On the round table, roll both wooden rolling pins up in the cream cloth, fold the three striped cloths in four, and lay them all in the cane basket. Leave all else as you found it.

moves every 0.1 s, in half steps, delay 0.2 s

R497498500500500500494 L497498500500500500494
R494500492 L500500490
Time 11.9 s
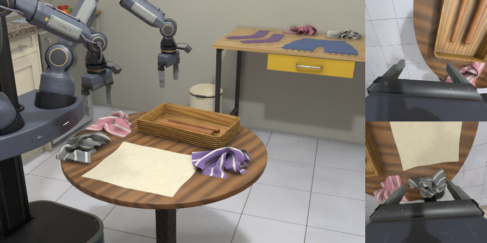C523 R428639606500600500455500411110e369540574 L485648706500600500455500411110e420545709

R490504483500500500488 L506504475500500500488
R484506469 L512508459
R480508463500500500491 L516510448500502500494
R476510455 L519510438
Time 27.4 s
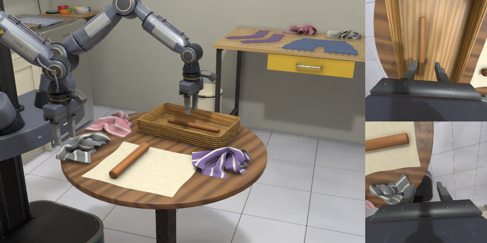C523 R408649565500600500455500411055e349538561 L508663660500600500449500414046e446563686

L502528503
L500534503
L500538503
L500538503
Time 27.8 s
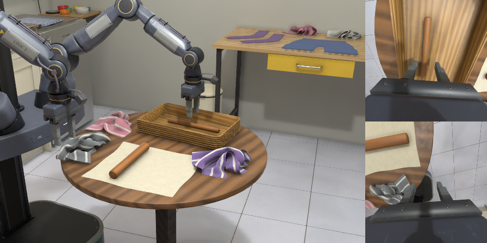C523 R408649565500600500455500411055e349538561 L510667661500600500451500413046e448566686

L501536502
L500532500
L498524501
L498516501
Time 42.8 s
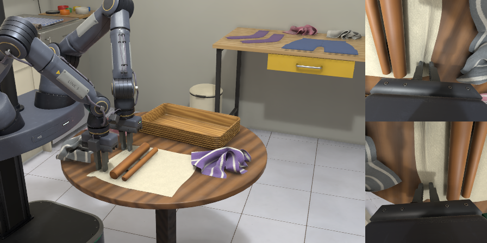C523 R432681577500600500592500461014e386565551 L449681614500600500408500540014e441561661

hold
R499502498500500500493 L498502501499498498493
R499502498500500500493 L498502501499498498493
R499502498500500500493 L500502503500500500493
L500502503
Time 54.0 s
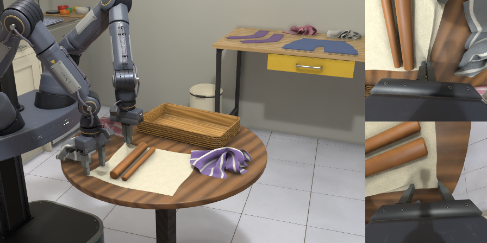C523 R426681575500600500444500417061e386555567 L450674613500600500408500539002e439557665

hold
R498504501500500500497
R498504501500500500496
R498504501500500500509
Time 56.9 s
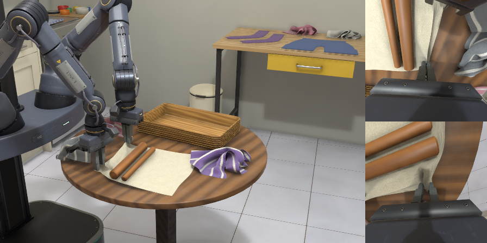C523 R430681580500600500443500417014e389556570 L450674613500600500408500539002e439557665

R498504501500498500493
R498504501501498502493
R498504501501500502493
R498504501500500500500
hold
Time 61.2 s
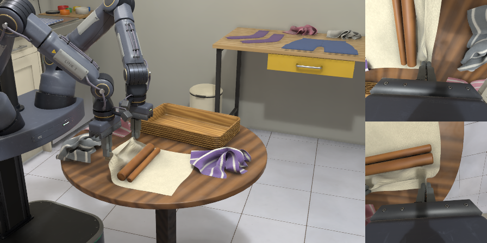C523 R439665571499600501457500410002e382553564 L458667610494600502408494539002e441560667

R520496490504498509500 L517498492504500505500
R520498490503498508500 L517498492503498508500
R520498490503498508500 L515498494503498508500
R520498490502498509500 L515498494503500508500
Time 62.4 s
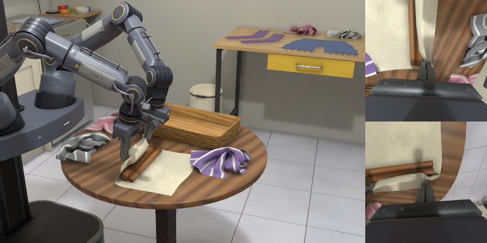C523 R453663565480598509461500408002e395568561 L469665605478597508410477536002e448571661

R517508492502496509500 L513504498503500508500
R516510491504498509500 L513506498503500508500
R516512491504498509500 L512508496505500506500
R516514491503498508500 L512510496505500506500
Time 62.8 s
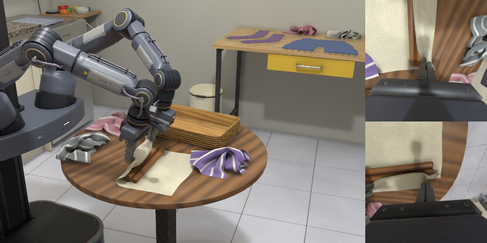C523 R457664563474596511463500407002e400575562 L472666604472596510411471535002e450577658

R514516492500498507500 L512510496503500508500
R511516494500498507500 L510510497502500506500
R508514494502498506500 L506510498504500505500
R508514494502498506500 L506510498504500505500
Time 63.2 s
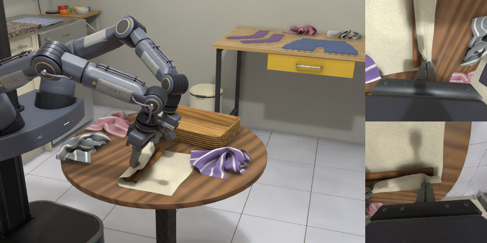C523 R460667562468594513463501407002e406585562 L475668602467594512413465534002e452583654

R508516494501500504500 L506512498
R506520495501500504500 L506512498502500503500
R505518496 L504512499502500503500
R505518496500500503500 L504512499502500503500
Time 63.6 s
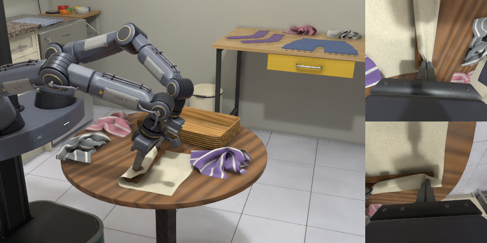C523 R463670561464592514464500407002e409594564 L476671601464592514414461533002e452588652

R503516498500500503500 L504512499502500503500
R502516499 L503510500
R500510497500500503500 L501508502
R499504498
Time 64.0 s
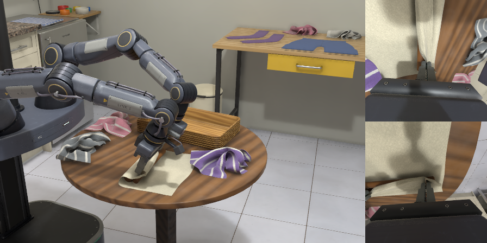C523 R464674560462591515464500407002e412602566 L478673601461591515415459532002e453593649

R497502500
hold
hold
hold
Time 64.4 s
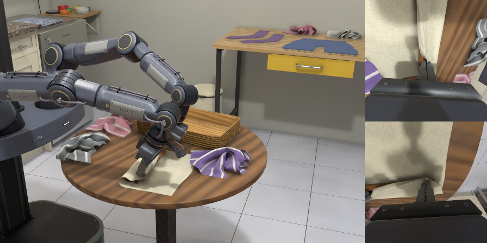C523 R465676560460590515464500407002e413606567 L478674601461591515415458532002e453594648

R497500500500500500511 L498498501500502500510
R497498500500500500524 L498496501500502500514
L501496502
R496496501499500498536 L501494502500500500522
L500494500
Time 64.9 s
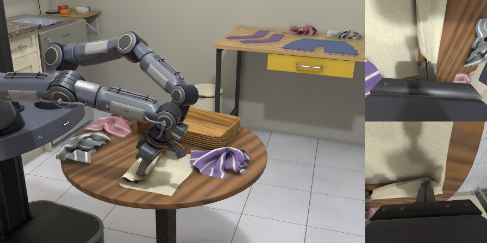C523 R465676560460590516464500407002e413607567 L478674601461591515415458533005e453595648

R497496502500498500519 L499494498
R498496501500498500500 L499494498
R500494500500500500503 L502494499500500500504
L502492499
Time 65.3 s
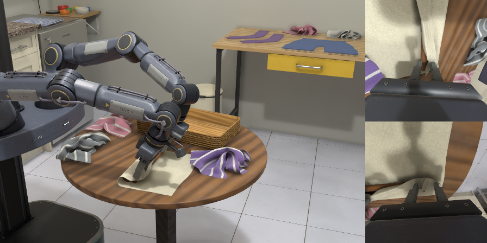C523 R465675560460590515464500407041e413606567 L479673600461591515415458533024e453595648

R498492501 L502492499
R499488498499500496500 L503488500499500496500
R500482497497500492505 L504484502498500494500
R499476496496500488500 L507478502496500488500
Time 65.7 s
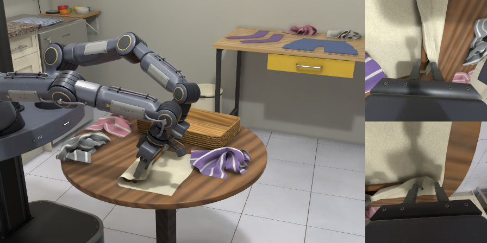C523 R465674559460590515464500407044e413607568 L479672600461591515415458533028e453595648

R499472496494500485500 L508474501494500485503
R500466493493500480500 L511468502493500480500
R500466493492500479504 L510468503492500479504
R500466493492500479500 L510470503492500479500
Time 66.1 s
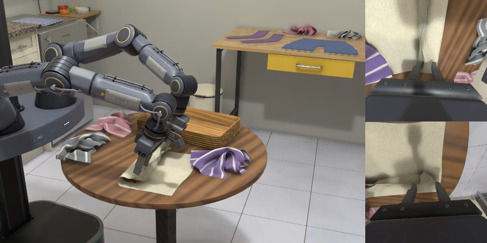C523 R466670558469594512464500407049e410595565 L481668600469594512412467534028e452589650

R501468494493500480500 L510472503493500480500
R501474494495500484500 L508476501494500485500
R499480496496500488500 L506480501496500488500
R499490498497500492500 L501488502497500492500
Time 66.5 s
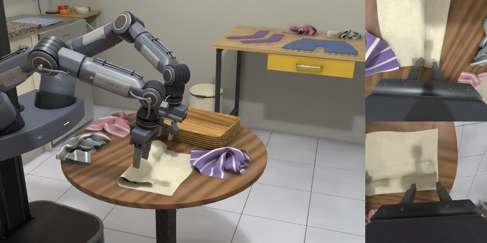C523 R466663557483598507464500407053e403580562 L484662601483598507408482535032e450578656

R500496500498500497503
hold
hold
hold
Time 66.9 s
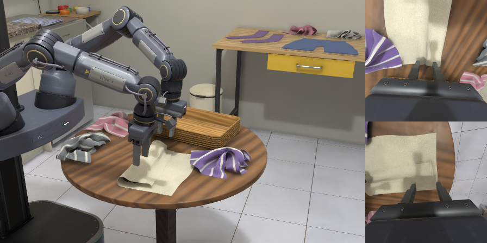C523 R466662556487599505464500407053e401576562 L484660601487599505408486536032e448574658

hold
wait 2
R495498496 L492502496499500498510
R491500492499502496500 L486504491499500496519e502502499
R488502487498502494500 L478506484498500494500
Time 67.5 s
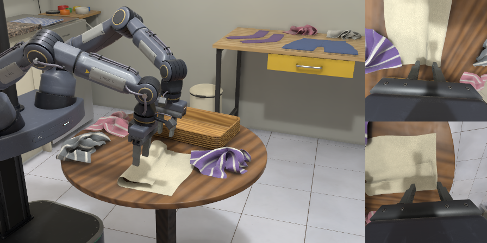C523 R466662556487599505464500407056e401576562 L484660601487599505408486536032e448574658

R486504485498502494503e484490482 L476508481498500494523
R488504484497502492500 L473510480497500492500
R486504481497504492504 L470510477497500492509
R484504482497504492500 L469510478497500492500
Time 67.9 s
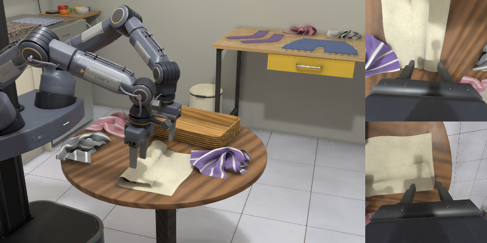C523 R464662553491600504463500407056e398573559 L480662597491600503407490536060e448573657

R486502481497504492500 L469512478497500492510
R487502482497502492500 L474514482497500492500
R488502484498502494503 L477514482497500492509
R489504488498502494500 L482514486
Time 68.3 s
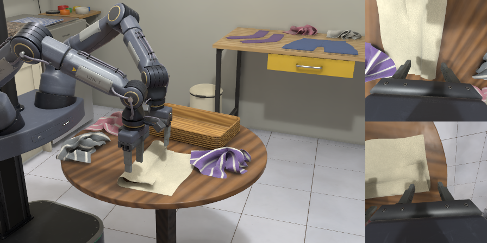C523 R462663549496600502460500408060e394570557 L474665593497600501407496536079e445571655

R492502493 L487514492499500498500
R495500496 L492514496499500498500
L494516499
L497520500
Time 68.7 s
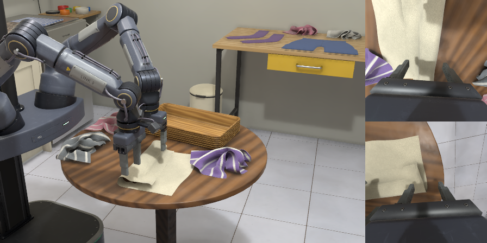C523 R460664547500600500460500409063e392567555 L471668590499600500407500536088e444570653

L498522501
L498522501
L497524500
L497524500
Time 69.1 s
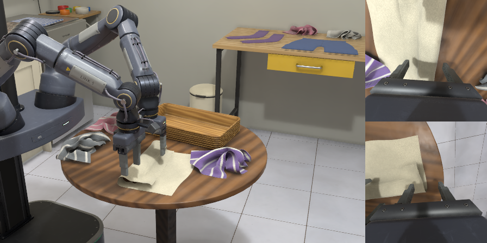C523 R460664547500600500460500409063e392567555 L471672590500600500407500536088e445572652

L497524500
L498520501
L498518501
L498514501
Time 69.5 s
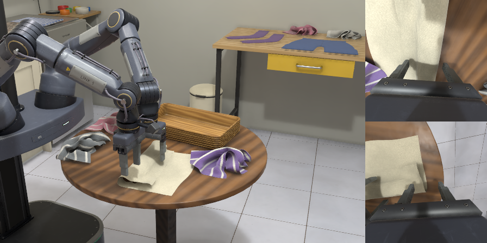C523 R460664547500600500460500409063e392567555 L470677589500600500407500536088e446575650

L498510501
hold
hold
hold
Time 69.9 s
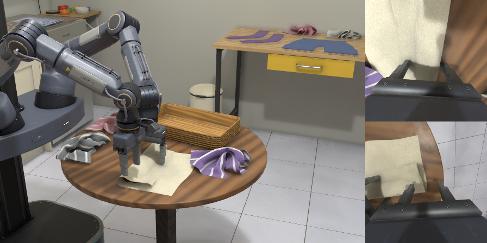C523 R460664547500600500460500409063e392568555 L470680589500600500407500536088e446577649

hold
L498498501500500500497
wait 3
L498500501500500500497
L498500501500500500497
hold
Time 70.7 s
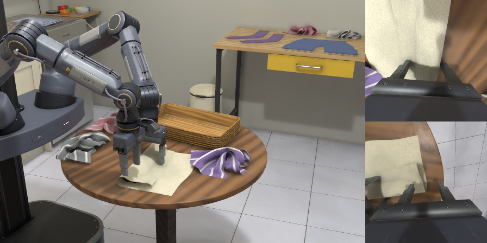C523 R460664547500600500460500409063e392568555 L470680589500600500407500536084e446577649

L500498500500500500497
hold
L498498501500500500497
hold
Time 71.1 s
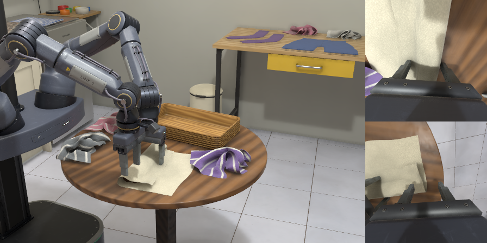C523 R460664547500600500460500409063e392568555 L470680589500600500407500536079e446577649

hold
L498498501499500498497
hold
L498498501500500500497
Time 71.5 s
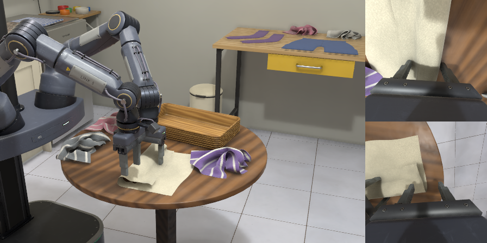C523 R460664547500600500460500409063e392568555 L470680589500600500407500536073e446577649

hold
hold
hold
L498500501500500500497
hold
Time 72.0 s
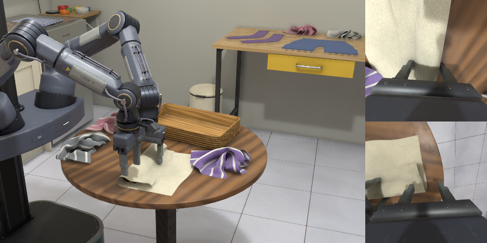C523 R460664547500600500460500409063e392568555 L470680589500600500407500536070e446577649

L498498501500500500497
hold
L500498500500500500497
hold
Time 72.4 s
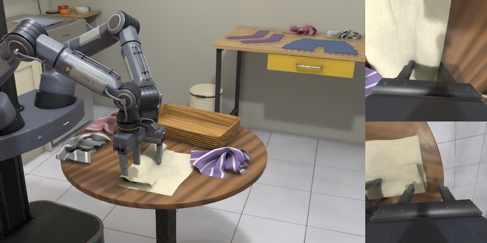C523 R460664547500600500460500409063e392568555 L470681589500600500407500536064e446577649

L498500501500500500497
hold
L498498501499500498497
hold
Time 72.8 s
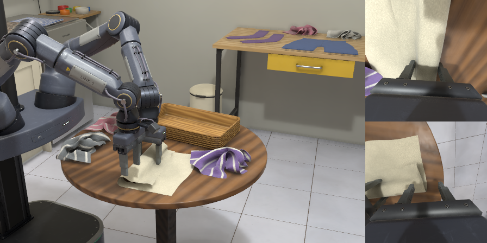C523 R460664547500600500460500409063e392568555 L470681589500600500407500536058e446577649

L498498501500500500497
hold
L498498501500500500497
hold
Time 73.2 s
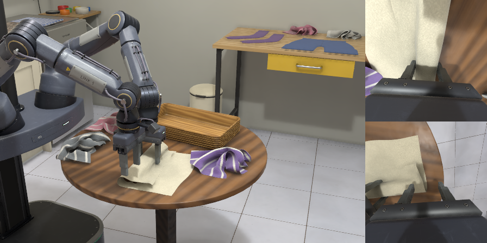C523 R460664547500600500460500409063e392568555 L470680589500600500407500536053e446577649

hold
hold
hold
hold
hold
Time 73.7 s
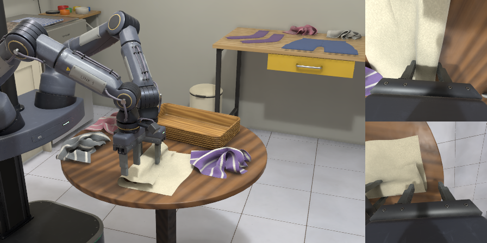C523 R460664547500600500460500409063e392568555 L470680589500600500407500536053e446577649

hold
L497496502
R499498498 L492494503
L491494504
R496498498 L489496506
R496498498 L488494507
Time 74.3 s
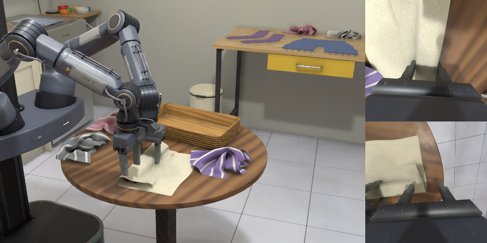C523 R460664547500600500460500409063e392568555 L470680590500600500407500536052e446576649

R496498498 L485496506500500500497
R498498497 L483498508
R498498497 L483498508
R496498495 L482498506
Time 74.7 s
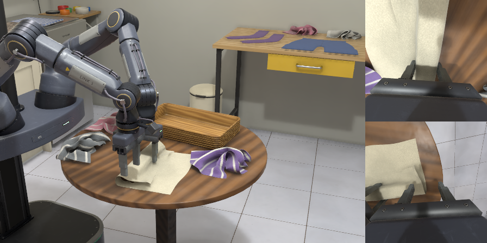C523 R460664546500600500460500409063e391567555 L468679590500600500406500535052e445574650

R495498496 L480496507500502500500
R495498496 L479498508
R496498498 L477498510
R498498497 L476500511
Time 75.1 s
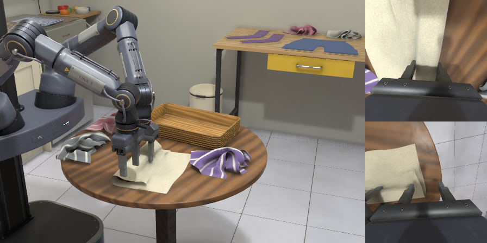C523 R459664545500600500460500409063e391567554 L464679592500600500407500536052e444572651

R496498495 L476500511500502500500
R496498495 L474500509
R495498496 L474500509501502502500
R496498498 L476500508501502502500
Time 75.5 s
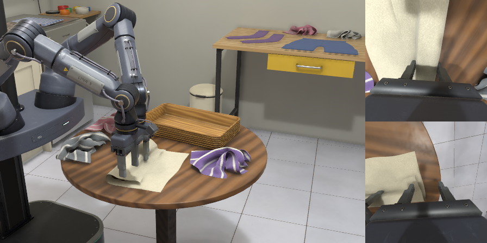C523 R459664544500600500460500409063e391567554 L460679594500600500407501537052e443570651

R498498497 L477500510
R498498497 L479500508500502500500
L480498507
R497498500 L482498506
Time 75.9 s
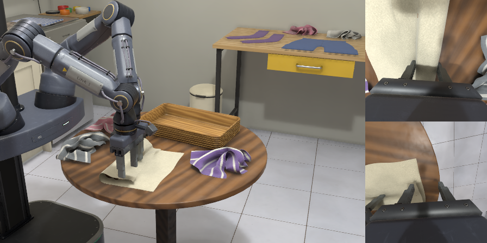C523 R458664543500600500460500409063e390567553 L455680595500600500407500538052e442568651

R496498498 L485500506
L488500507500502500500
L489498506
hold
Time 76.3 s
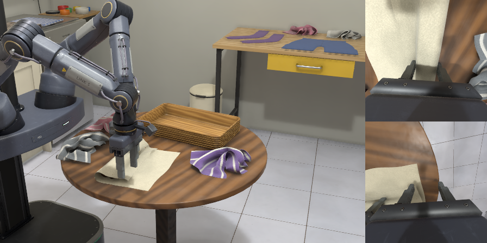C523 R458664543500600500460500409063e390567553 L452680596500600500408500538052e440566651

hold
hold
L498500501500500500490
L498500501500500500490
L498500501500500500490
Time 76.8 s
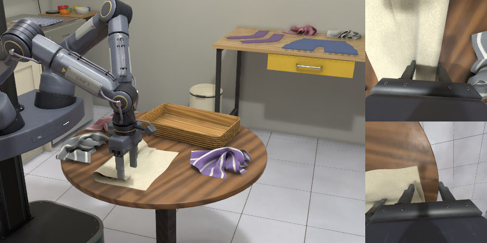C523 R458664542500600500460500409063e390567553 L450680597500600500408500539052e440566652

hold
hold
hold
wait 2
L498502501500500500516
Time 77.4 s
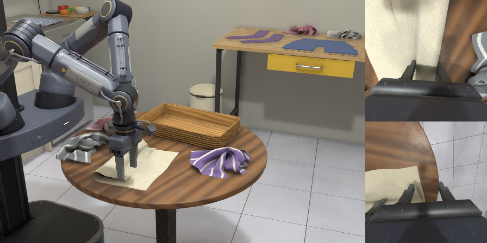C523 R458664542500600500460500409063e390567553 L450680597501600500408501539052e440566652

hold
L498500501
hold
L498494501
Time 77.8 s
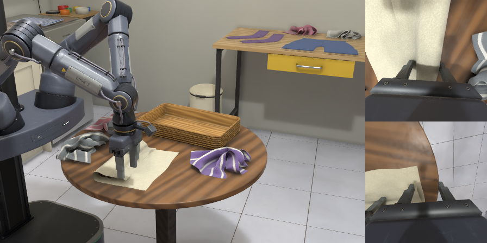C523 R458664542500600500460500409063e390567553 L450680597501600500408500539068e440566651

L498488501
L500478500
L501468502
L501462502
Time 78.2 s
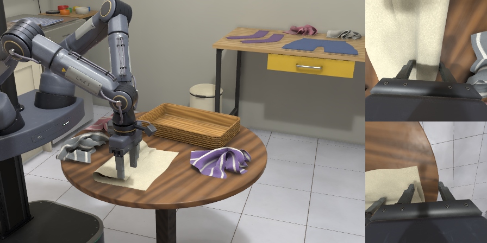C523 R458664542500600500460500409063e390567553 L450679597500600500408500539068e440565652

L500458503
L501462502
L501468502
L501480502
